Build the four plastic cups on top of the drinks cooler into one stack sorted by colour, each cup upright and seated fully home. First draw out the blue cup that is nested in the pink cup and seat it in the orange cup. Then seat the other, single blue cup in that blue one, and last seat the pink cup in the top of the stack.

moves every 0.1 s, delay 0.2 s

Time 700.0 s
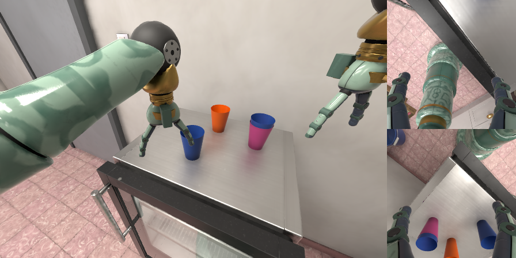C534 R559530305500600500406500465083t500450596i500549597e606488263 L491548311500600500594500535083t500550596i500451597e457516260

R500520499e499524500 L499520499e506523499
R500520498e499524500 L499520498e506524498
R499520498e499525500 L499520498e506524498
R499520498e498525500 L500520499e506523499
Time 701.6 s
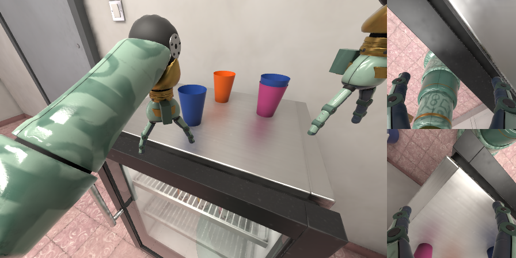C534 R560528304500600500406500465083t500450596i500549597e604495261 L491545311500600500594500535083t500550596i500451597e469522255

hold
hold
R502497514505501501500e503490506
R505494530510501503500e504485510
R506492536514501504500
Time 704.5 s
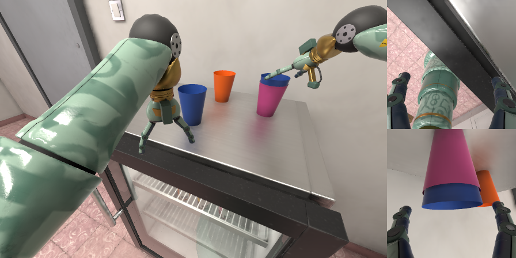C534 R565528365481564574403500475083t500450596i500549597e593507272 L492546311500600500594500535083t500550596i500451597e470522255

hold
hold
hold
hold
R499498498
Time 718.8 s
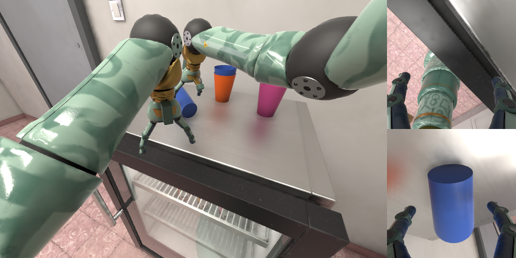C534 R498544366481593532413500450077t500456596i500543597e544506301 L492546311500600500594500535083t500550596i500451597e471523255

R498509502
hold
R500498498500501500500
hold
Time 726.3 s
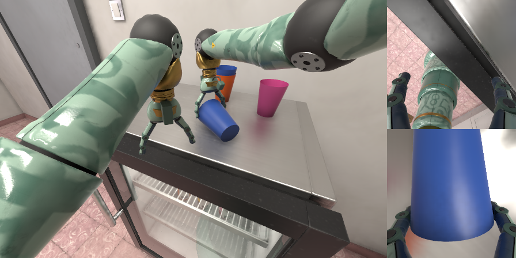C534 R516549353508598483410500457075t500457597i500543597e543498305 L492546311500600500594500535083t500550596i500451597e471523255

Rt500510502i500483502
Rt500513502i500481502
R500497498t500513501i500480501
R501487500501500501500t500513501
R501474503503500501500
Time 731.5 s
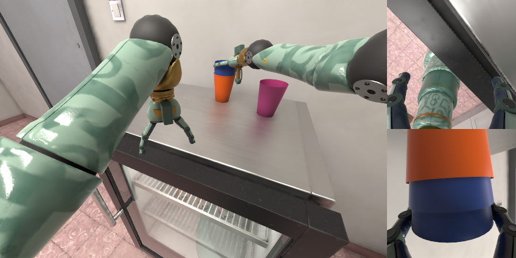C534 R532526398470531590405500469073t500458597i500542597e562506298 L492546311500600500594500535083t500550596i500451597e470523255

Ri500506500
hold
hold
R501492493e507499498
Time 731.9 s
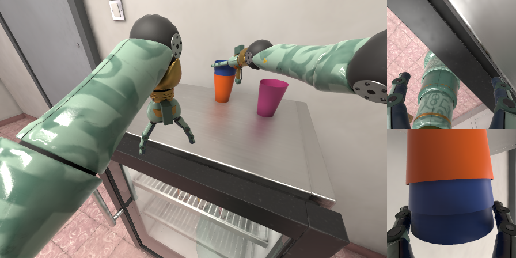C534 R532526398470531590405500469083t500450597i500549597e562506298 L492546311500600500594500535083t500550596i500451597e470523255

R503481485e517502492
R509475475498500499500
R518476467495500499500
R526485463492501498500
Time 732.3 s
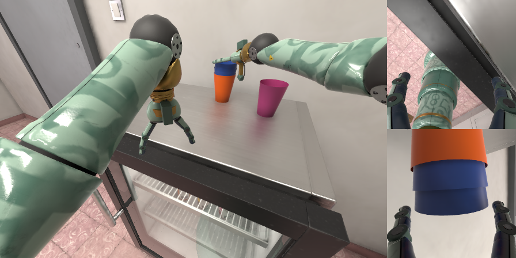C534 R533521394470532590405500469083t500450597i500549597e566506296 L492546311500600500594500535083t500550596i500451597e470523255

R531497463489502496500
R533504464486502496500e539483479
R535507464485502496500e538476480
R536508464485502496500
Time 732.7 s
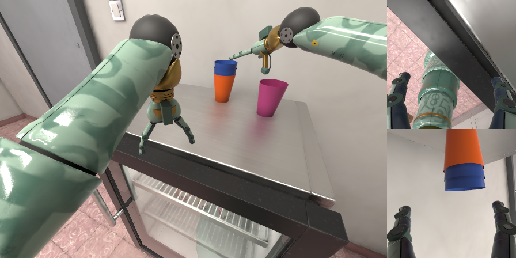C534 R545517379474545585404500471083t500450597i500549597e582505287 L492546311500600500594500535083t500550596i500451597e470523255

R535508464486501496500
R531507467489501497500
R526505473493501498500
R516503482496501498500
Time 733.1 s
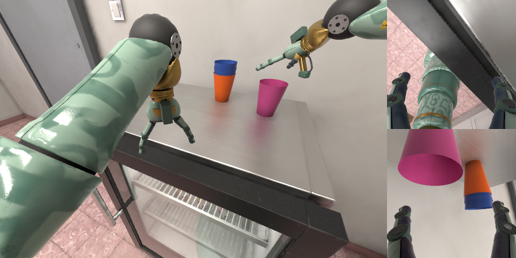C534 R561521364479564574404500473083t500450597i500549597e598493277 L492545311500600500594500535083t500550596i500451597e470522255

R506500491498500499500
R501499496
hold
hold
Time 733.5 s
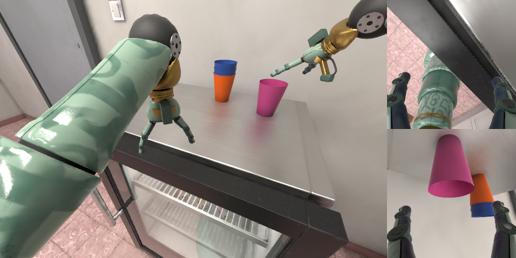C534 R567523358481568570403500474083t500450597i500549597e605482273 L492546311500600500594500535083t500550596i500451597e470522255

R499508504
R498518510
R495523515
R494523518500501500500
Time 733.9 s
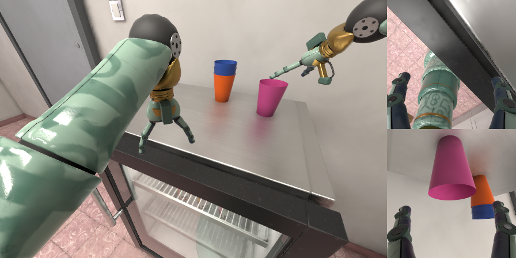C534 R567526360481568571403500474083t500450597i500549597e604484273 L492546311500600500594500535083t500550596i500451597e470522255

R494516518
R494507515
R496502508
hold
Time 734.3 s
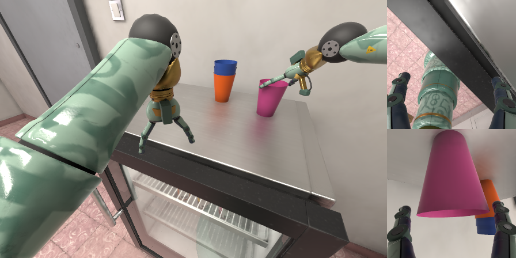C534 R565534368481568571403500474083t500450597i500549597e596497278 L492546311500600500594500535083t500550596i500451597e470522255

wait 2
Rt500505500i500495500
hold
Ri500496499
Rt500503499i500497499
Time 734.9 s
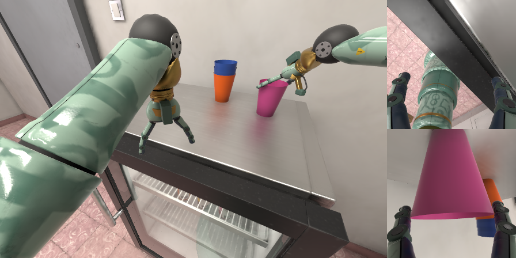C534 R564535369481568571403500475083t500451597i500548598e594499279 L492546311500600500594500535083t500550596i500451597e470523255

Rt500503499i500497499
Rt500504500i500496500
Rt500501501i500498501
Rt500505502i500490502
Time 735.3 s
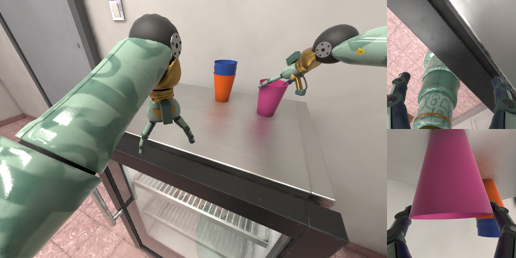C534 R564535369481568571403500475076t500456596i500543597e594499279 L492546311500600500594500535083t500550596i500451597e470523255

Rt500509502i500484502
hold
R500493498t500509501i500485501
R499482498
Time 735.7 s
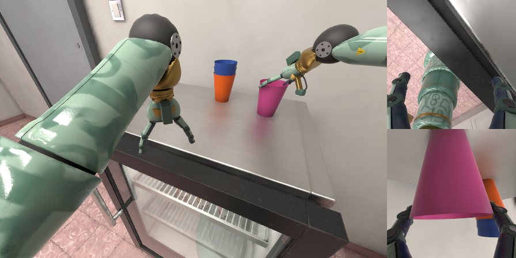C534 R564535369481568571403500475073t500458597i500541597e594499279 L492546311500600500594500535083t500550596i500451597e470523255

R499469499
R499459499e507481504
R498452500
R496449502
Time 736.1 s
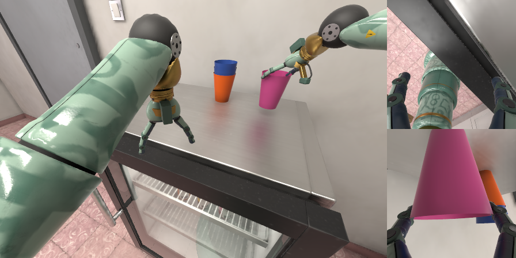C534 R564525369481568571403500475071t500458597i500540597e595496280 L492546311500600500594500535083t500550596i500451597e470523255

R491449506
R486451510500501500500
R480458516
R473467522500501500500
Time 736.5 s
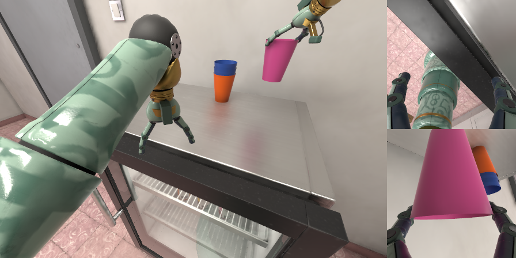C534 R561504372481568571403500475071t500458597i500540597e596489284 L492546311500600500594500535083t500550596i500451597e470523255

R467477527501501500500
R463487530501501500500
R461495531500501500500
R461499531
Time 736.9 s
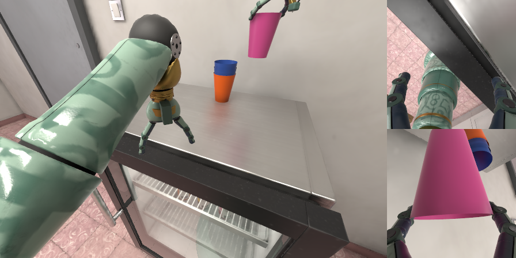C534 R549492382482568571403500476071t500458597i500540597e582488297 L492546311500600500594500535083t500550596i500451597e470523255

R466504527501501500500
R475510519
R485510510
R494504503
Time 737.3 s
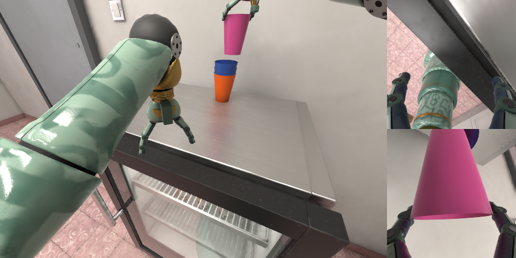C534 R534493395483568571403500478071t500458597i500540597e563485307 L492546311500600500594500535083t500550596i500451597e470523255

hold
hold
hold
R499511498
R499524498
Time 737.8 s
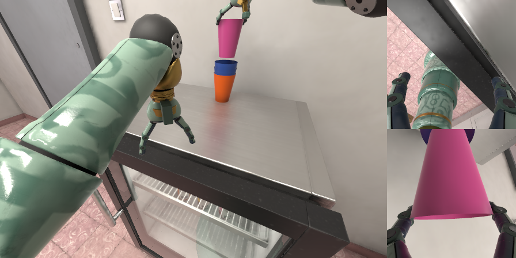C534 R532495398483568572403500478071t500458597i500540597e558484309 L492546311500600500594500535083t500550596i500451597e470523255

R499534497
R499539497500500499500
R499537497
R499532497
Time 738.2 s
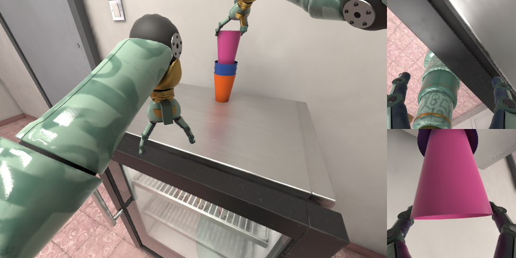C534 R531505398483568572403500478071t500458597i500540597e558488308 L492546311500600500594500535083t500550596i500451597e470523255

R500524497
R500515497
R499506498
R499501498
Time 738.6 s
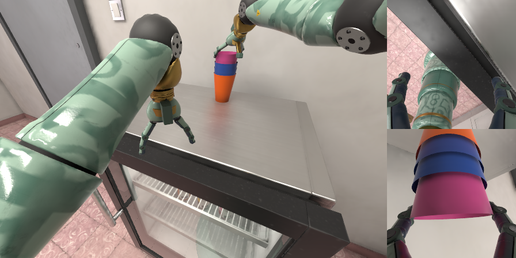C534 R531519397484568571403500478071t500458597i500540597e557494306 L492546311500600500594500535083t500550596i500451597e470523255

R499501498499500500500
hold
hold
Rt500506501i500490501
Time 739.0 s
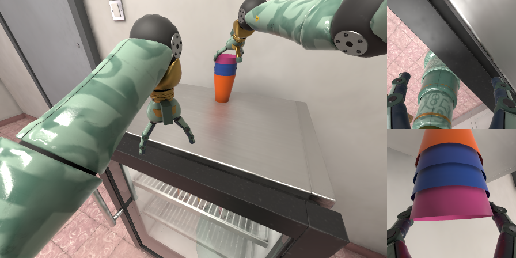C534 R531521397484568571402500478071t500458597i500540597e557494306 L492546311500600500594500535083t500550596i500451597e470523255

Rt500502501i500496501
Rt500499500i500501500
Rt500497500i500503500
Rt500495500i500504500
Rt500493500i500507500
Rt500495500
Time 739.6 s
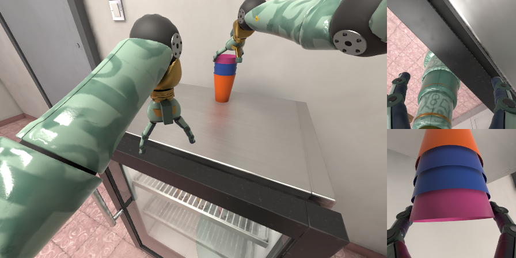C534 R531521397484569571402500478076t500456596i500543597e557494306 L492546311500600500594500535083t500550596i500451597e470522255

Rt500498500i500503500
R500496496t500501500
R501487489
R503477481
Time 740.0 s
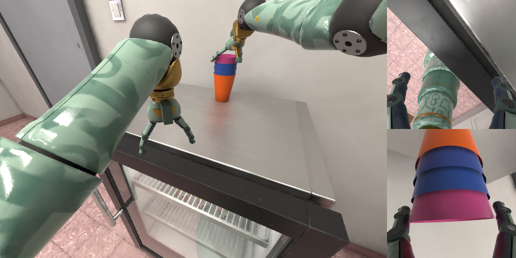C534 R531521397484569571402500478083t500449596i500550597e557494306 L492546311500600500594500535083t500550596i500451597e470523255

R506470472
R507467465
R507469460
R507474458
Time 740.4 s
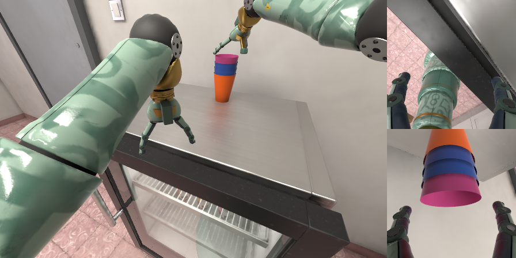C534 R533513390484569571402500478083t500451596i500549597e566495303 L492546311500600500594500535083t500550596i500451597e470523255

R506480463
R505484472
R502490484
hold
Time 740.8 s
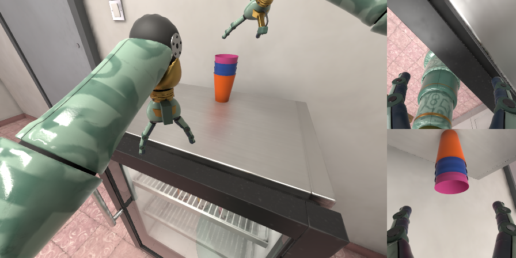C534 R537502374484569571402500478083t500451596i500549597e579495296 L492546311500600500594500535083t500550596i500451597e470523255

hold
hold
hold
hold
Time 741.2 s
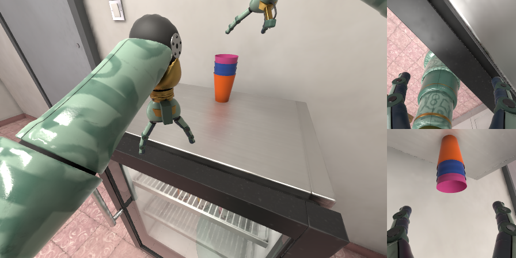C534 R537500370484569571402500478083t500451596i500549597e582494295 L492546311500600500594500535083t500550596i500451597e470522255

hold
hold
hold
hold
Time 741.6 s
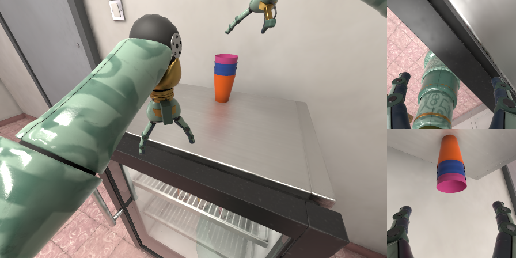C534 R537500370484569571402500478083t500451596i500549597e582494295 L492546311500600500594500535083t500550596i500451597e470523255

hold
hold
hold
hold
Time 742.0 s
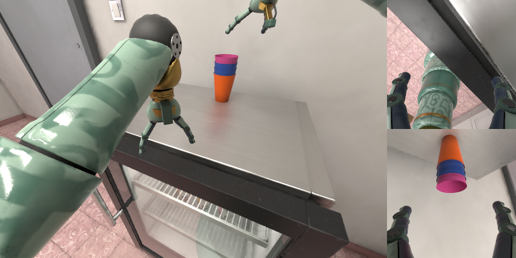C534 R537500370484569571402500478083t500451596i500549597e582494295 L492546311500600500594500535083t500550596i500451597e470523255

done
